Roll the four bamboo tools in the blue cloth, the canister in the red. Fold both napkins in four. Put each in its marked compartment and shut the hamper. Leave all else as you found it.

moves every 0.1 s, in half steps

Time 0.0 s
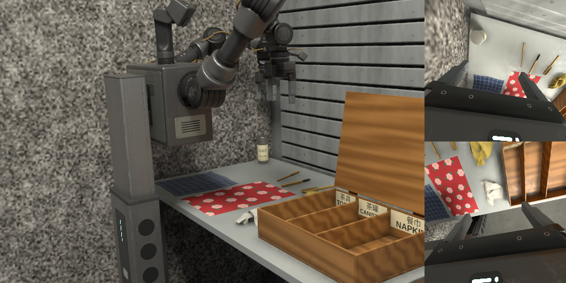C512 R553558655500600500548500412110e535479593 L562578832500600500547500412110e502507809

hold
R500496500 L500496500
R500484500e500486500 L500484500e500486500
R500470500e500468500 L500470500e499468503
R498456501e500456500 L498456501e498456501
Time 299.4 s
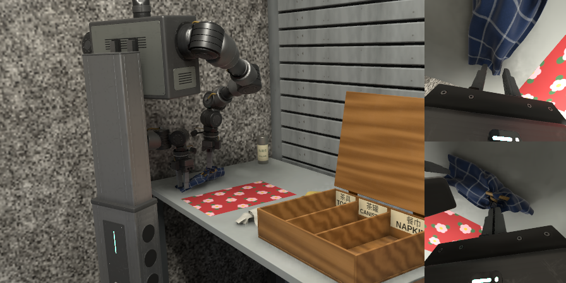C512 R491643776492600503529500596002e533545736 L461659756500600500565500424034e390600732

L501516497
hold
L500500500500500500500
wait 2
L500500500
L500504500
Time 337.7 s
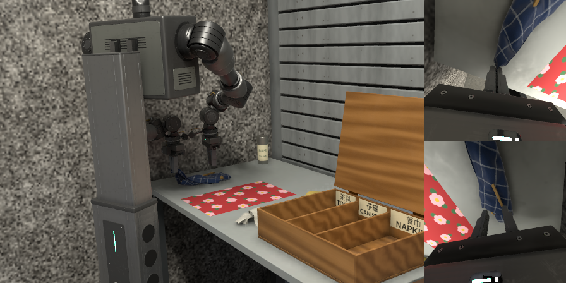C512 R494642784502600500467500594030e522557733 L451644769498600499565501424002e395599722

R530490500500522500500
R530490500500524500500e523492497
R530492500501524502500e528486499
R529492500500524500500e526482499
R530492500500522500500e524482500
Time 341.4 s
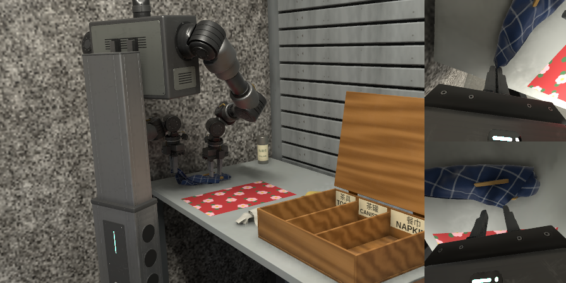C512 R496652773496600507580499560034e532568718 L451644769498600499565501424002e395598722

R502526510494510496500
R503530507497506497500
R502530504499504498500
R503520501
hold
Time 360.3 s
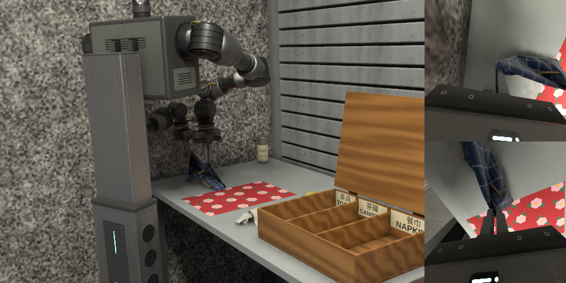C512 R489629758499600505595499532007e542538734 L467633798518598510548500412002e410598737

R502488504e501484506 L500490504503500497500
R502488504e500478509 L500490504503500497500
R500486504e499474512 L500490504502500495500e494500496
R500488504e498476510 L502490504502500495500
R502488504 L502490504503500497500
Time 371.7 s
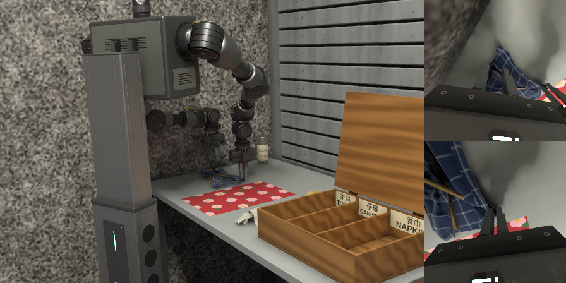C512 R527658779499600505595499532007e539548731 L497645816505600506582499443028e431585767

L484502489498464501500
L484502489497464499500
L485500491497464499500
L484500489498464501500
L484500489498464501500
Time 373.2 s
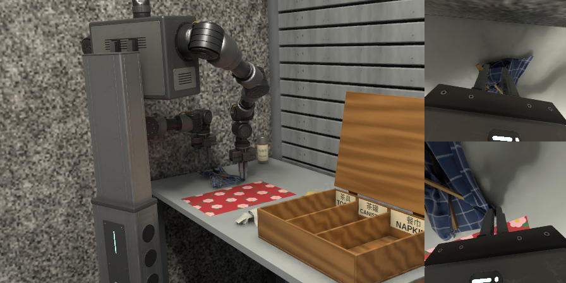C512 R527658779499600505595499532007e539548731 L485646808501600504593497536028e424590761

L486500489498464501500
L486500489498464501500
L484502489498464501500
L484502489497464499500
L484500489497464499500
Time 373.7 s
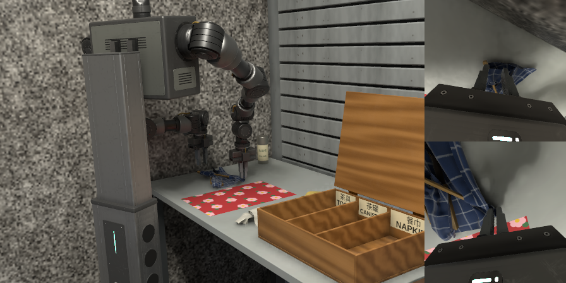C512 R527658779499600505595499532007e539548731 L481646806500600502578498562028e422591760

L484500489498464501500
L487500490498464501500
L487502490498464501500
L487500490497468499500
L488500492500474500500
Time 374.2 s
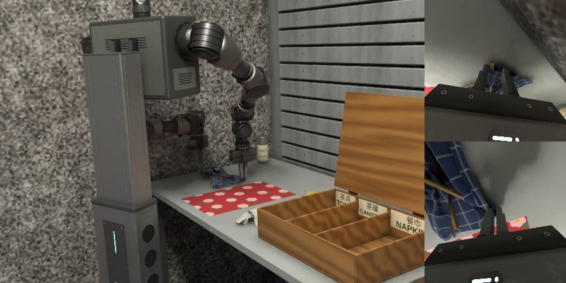C512 R527658779499600505595499532007e539548731 L478646803500600500553499585028e419592760

L490500493500480500500
L493500494498484501500
hold
hold
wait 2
L500500500
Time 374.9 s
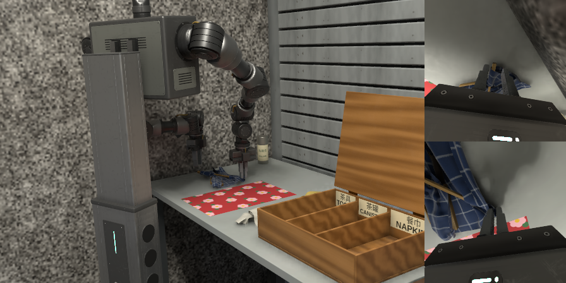C512 R527658779499600505595499532007e539548731 L476646802500600500545500589028e418592760

hold
hold
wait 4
Le492504492
hold
L497502499500500500497e488506488
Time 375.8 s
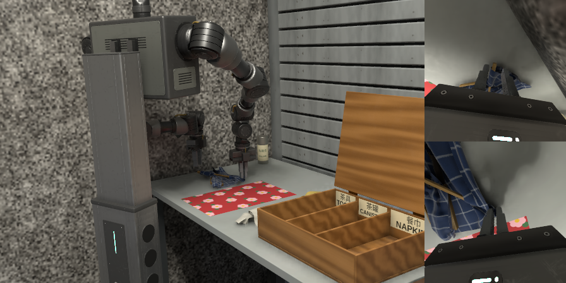C512 R528658779499600505595499532007e539548731 L476646802500600500545500589028e417593759

L497516499502498499500e494506481
L497534497502494499500e500506476
L497544497500494500500
L497546497499494498500
L497546497500494500500
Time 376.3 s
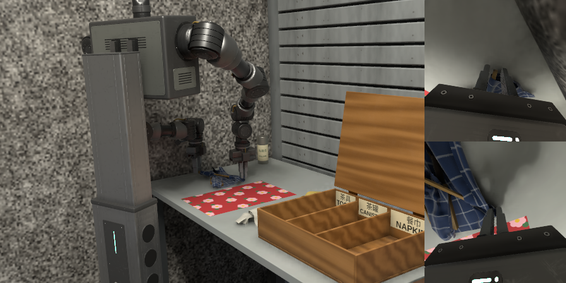C512 R527658779499600505595499532007e539548731 L476656802500600500541500591025e418594754

L497542497500494500500
L497526499
L497512499
hold
hold
hold
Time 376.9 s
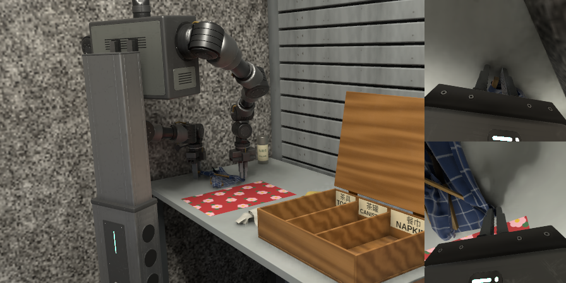C512 R527658779499600505595499532007e539548731 L475661801500600500539500592025e420593752

L500498500500498500475
hold
hold
L500500500
hold
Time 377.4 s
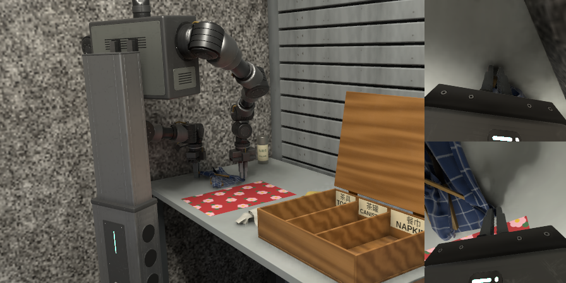C512 R527658779499600505595499532007e539548731 L475661801500600500538500592009e420593752

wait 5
L498500501
L494500501
L490500502500498500500
L488498503
L488498503500498500500
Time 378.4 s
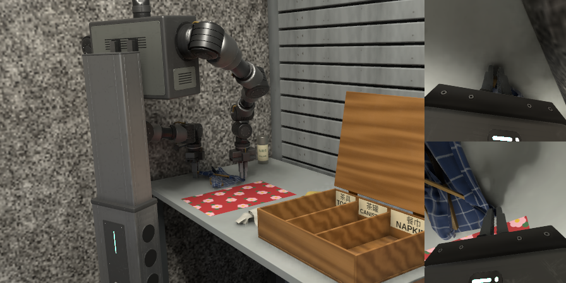C512 R527658779499600505595499532007e539548731 L473661802500600500537500593009e419594751

L487498501500496500500
L487500501
L487500501500496500500
L487500499500496500500
L487498499500496500500
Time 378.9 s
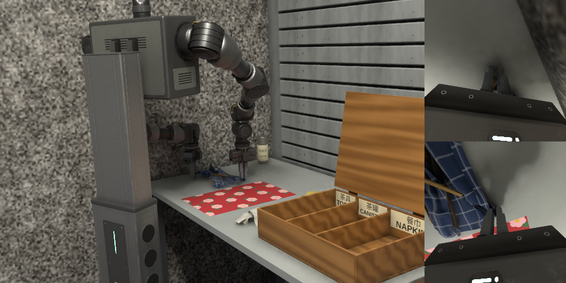C512 R527658779499600505595499532007e539548731 L470660802500600500534500594009e416595751

L487498499500496500500
L488500499500496500500
L488500499500496500500
L488500499500496500500
L488500499500494500500
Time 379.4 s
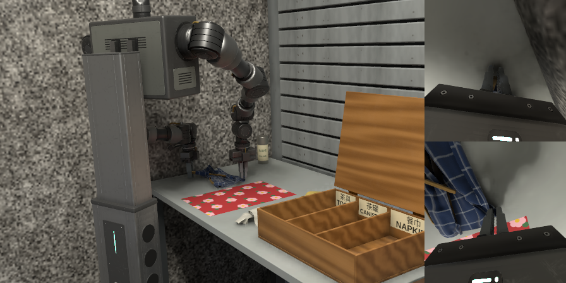C512 R527658779499600505595499532007e539548731 L467660802500600500531500595009e414596750

L489500496500494500500
L489498496500494500500
L489498496
L488500497500496500500
L488500497500494500500
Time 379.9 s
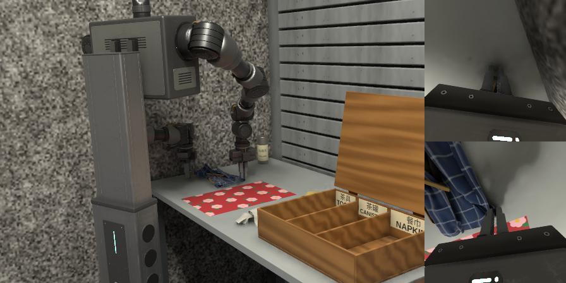C512 R527658779499600505595499532007e539548731 L464660801501600500527500596009e411596749

L488500497500494500500
L489500494500494500500
L489500494
L489500494500496500500
L489500496500496500500
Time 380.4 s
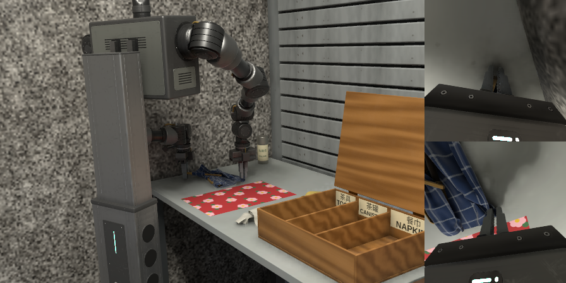C512 R527658779499600505595499532007e539548731 L461660800501600500522500598009e409597748

L489498496500494500500
L489498494
L489500494500496500500
L489500494501496502500
L489500496500494500500
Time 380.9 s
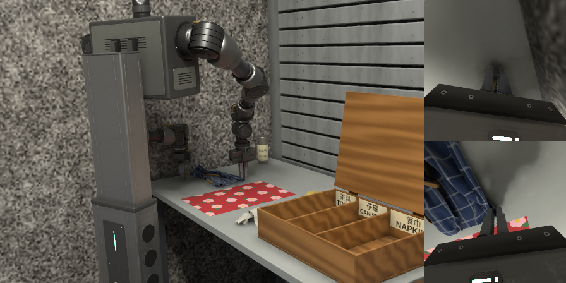C512 R527658779499600505595499532007e539548731 L459660798501600500518500598009e406598747

L489500496500494500500
L490500493
L489500494500496500500
L489500494500496500500
L490498493500496500500
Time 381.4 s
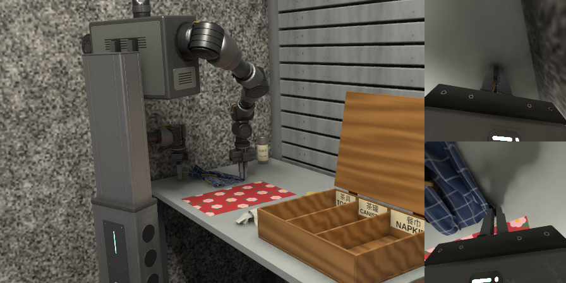C512 R527658779499600505595499532007e539548731 L456660797501600500514500599009e403598745

L490498493500496500500
L489500494500496500500
L489500494500496500500
L489500494500496500500
L489500494500496500500
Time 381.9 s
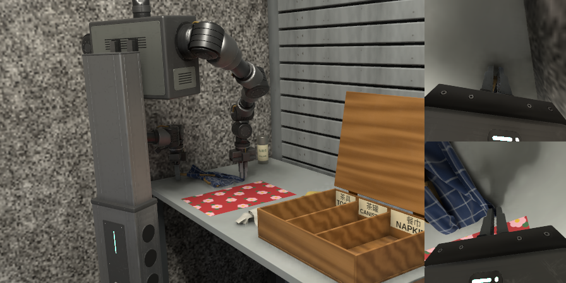C512 R527658779499600505595499532007e539548731 L453660796501600500511500599009e401599744

L489500494500494500500
L491500495
L491500495500496500500
L492500497
hold
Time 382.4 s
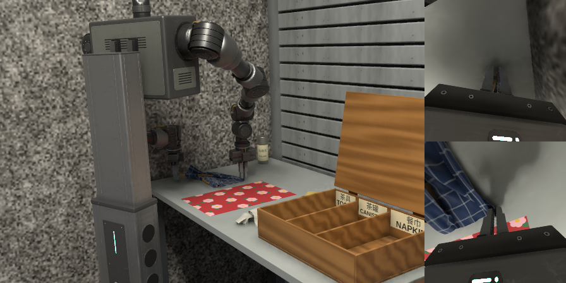C512 R527658779499600505595499532007e539548731 L451660794501600500507500600009e398599743

hold
hold
hold
L497498497
R503500501 L494498496500498500500
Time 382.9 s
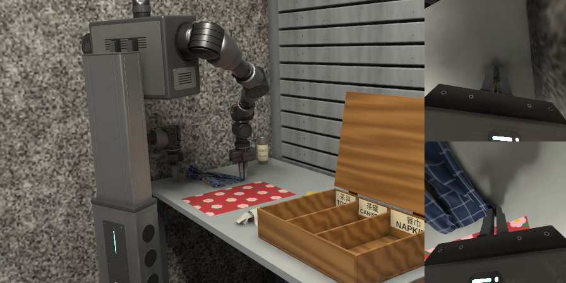C512 R527658779499600505595499532007e539548731 L450660794501600500507500600009e398599743

L491500495
R503500501 L489500494
R504500500 L489500494500498500500
R504500500 L489500496
R505500502 L489500496
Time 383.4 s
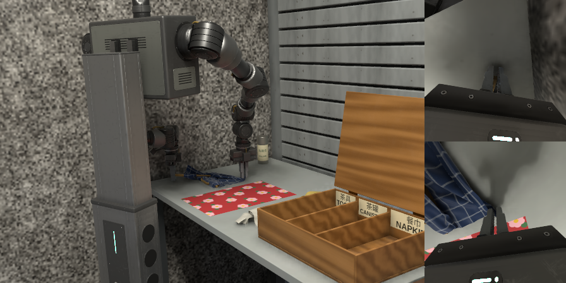C512 R528658780499600505595499532007e539548731 L448660793501600500505500600009e396599742

L489500494
R503500501 L489500494500498500500
R504498500 L489500494
L489500494500498500500
R504500500 L489500494
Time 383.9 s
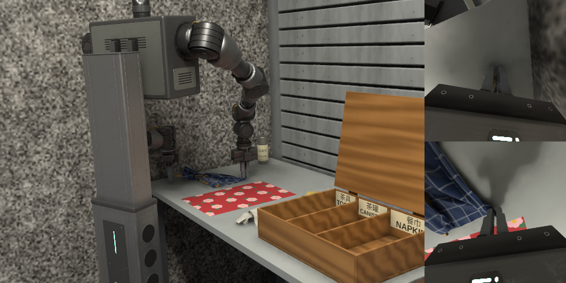C512 R529658780499600505595499532007e539548731 L445660791501600500504500600009e393600741

R503500501 L489500494
R503500501 L489500494500498500500
R504500500 L489500494
R504500500 L489498494
R504500500 L489500494
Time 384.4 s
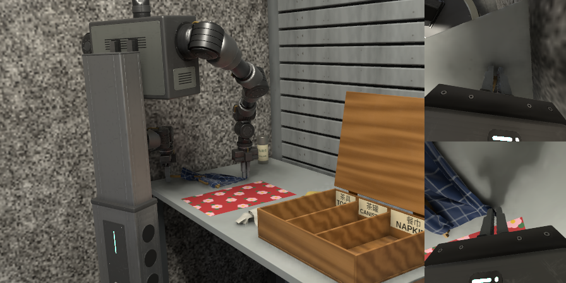C512 R530658780499600505595499532007e539548731 L442660790501600500503500600009e390600739

R505500502 L489500494500498500500
L489500494
R504498500 L489500496
R504498500 L489500496498498501500
R505500502 L489500494
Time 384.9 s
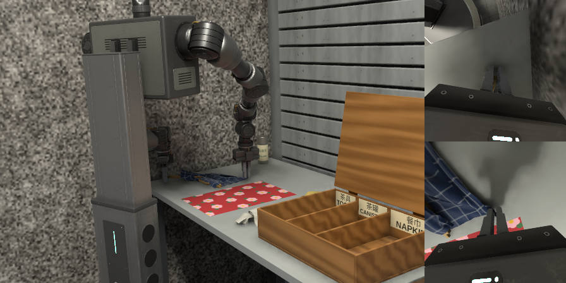C512 R531658781499600505595499532007e539548731 L439660789501600500501500600009e388600738

L489500494500498500500
R503500501 L489500494
R504498500 L489500494
R504498500 L489500494501498502500
R504500500 L490500493
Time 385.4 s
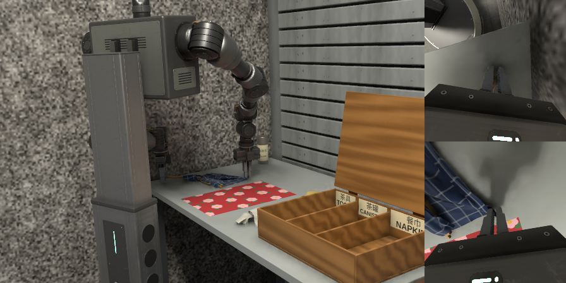C512 R532658781499600505595499532007e539548731 L436660787500600500500500600009e385600736

R503500503 L491500495
L492500497
R500500500
hold
hold
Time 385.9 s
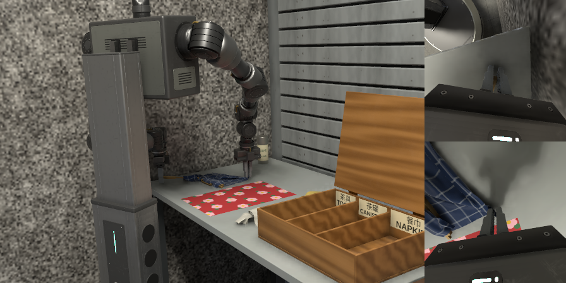C512 R533658781499600505595499532007e538548731 L435660786500600500500500600009e384599736

hold
hold
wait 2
L497500497499498498500
R502500499 L494500496
R503500501 L492500492500498500500
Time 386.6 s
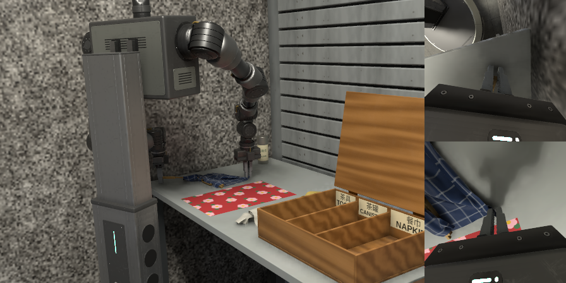C512 R533658781499600505595499532007e538548731 L434660786501600500499500600009e384599734

L490500493501496502500
R501500502 L489500494500496500500
R502500499 L489500494500496500500
R504500498 L490500493500496500500
L490500493
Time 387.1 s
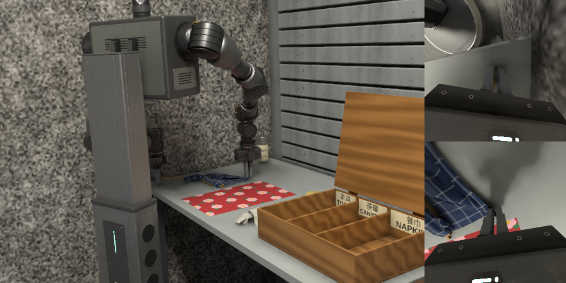C512 R533658781499600505595499532007e538548731 L432660784500600500495500600009e381599733

R503498501 L490498493500496500500
L490498493
R503500501 L489500494500496500500
R503500501 L489500494
L490500493500496500500
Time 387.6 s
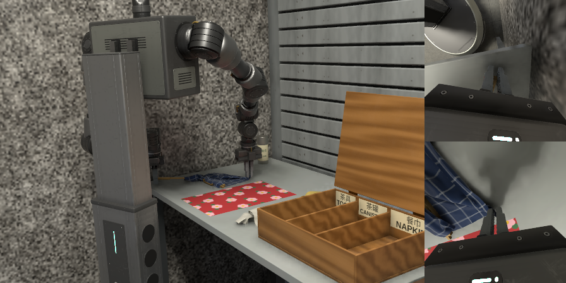C512 R534658782499600505595499532007e538548731 L429660783500600500492500600009e379599732

R502500499 L490500493
R502500499 L493500494500498500500
L495500498
hold
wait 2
L497500499
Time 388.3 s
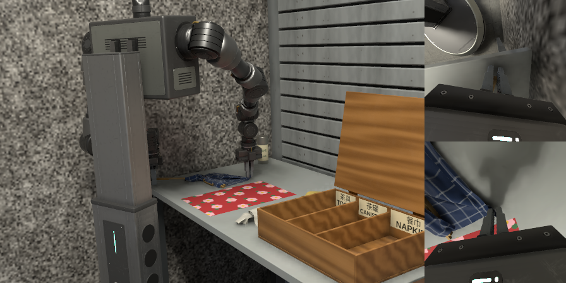C512 R534658781499600505595499532007e538548731 L427660782500600500491500600009e378599730

L494500496500498500500
L489500496
L489498494
L489498494500498500500
L488500497
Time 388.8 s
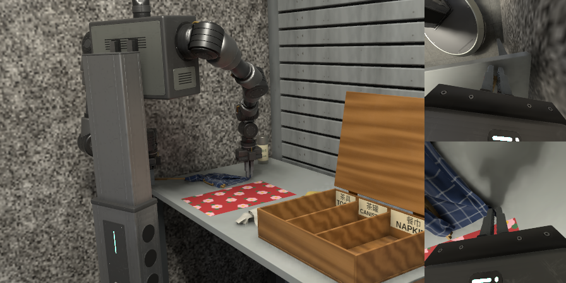C512 R534658781499600505595499532007e538548731 L425660781500600500490500599009e376598729

L488500499
L489500496
L489498494500498500500
L487498495
L488500497
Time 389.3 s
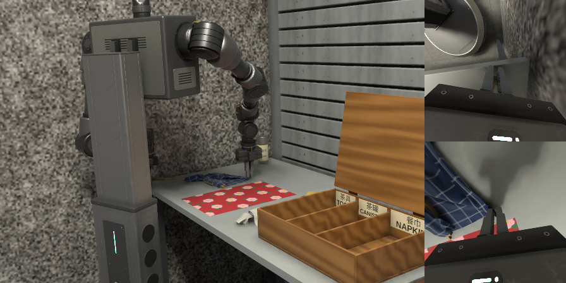C512 R534658781499600505595499532007e538548731 L422660780500600500488500599009e374598727

L489500496500498500500
L489500496
L489500496
L489500496
L488498497
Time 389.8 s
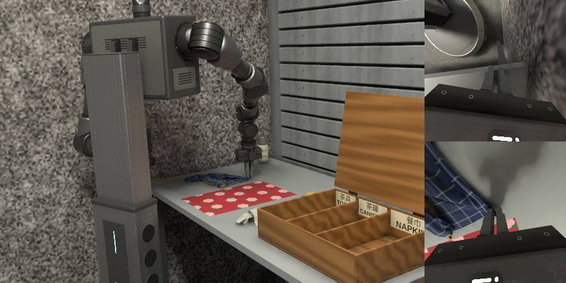C512 R534658781499600505595499532007e538548731 L419660779500600500487500599009e373598724

L488498497500504500500
L488500497500508500500
L491500495500512500500
L497498499500514500500
L503498501500518500500
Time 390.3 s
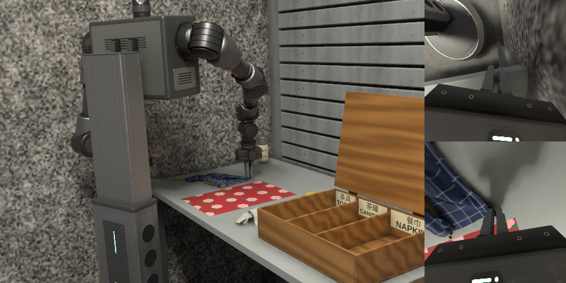C512 R534658781499600505595499532007e538548731 L417659778500600500495500600009e372597722

L505500502500520500500
L505500502500520500500
L508498503500520500500
L507498501500520500500
L507498501500520500500
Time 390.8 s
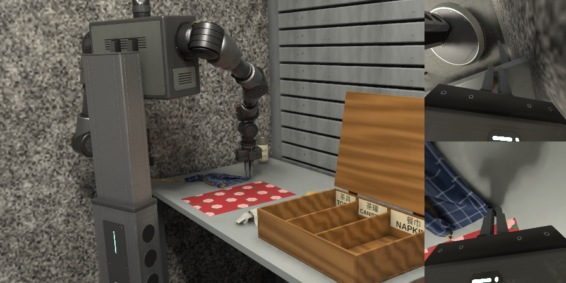C512 R534658781499600505595499532007e538548731 L418659779500600500511500599009e372597723

L505500502500522500500
L505500502500522500500
L507498501500520500500
L510498502500520500500
L510500502499520498500
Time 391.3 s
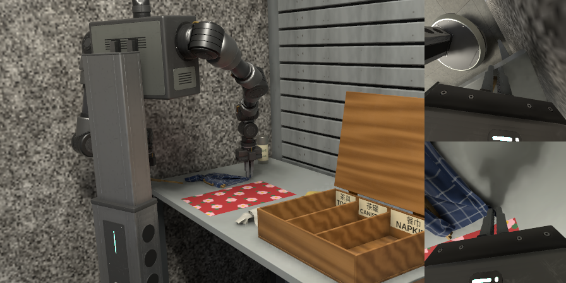C512 R534658781499600505595499532007e538548731 L420659779500600500532500595009e372597724

L510500502499518498500
L511500504500518500500
L511500504502518499500
L511500504500518500500
L512500503500518500500
